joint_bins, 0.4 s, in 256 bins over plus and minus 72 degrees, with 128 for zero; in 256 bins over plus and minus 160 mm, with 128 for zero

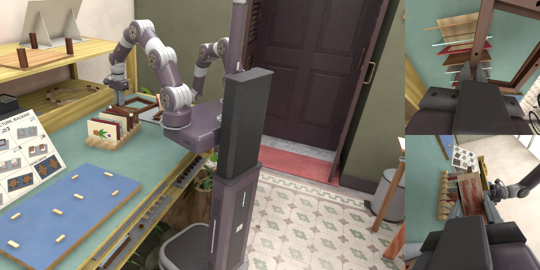R joints 10 26 71 70 -94 -90 -78, 397 -23 180, 10 99 -1, 0 1 100, 49. L joints -2 34 12 87 0 47 -78, 511 170 186, -1 1 -100, -99 -17 1, 15. Torso joints 790. Base. Camera -789 947 786, 60 -65 -46, -71 -70 6

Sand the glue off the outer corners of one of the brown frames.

121 120 136 139 135 129 118 111 128 129 128 127 128 129 128 1 128 128 128 128
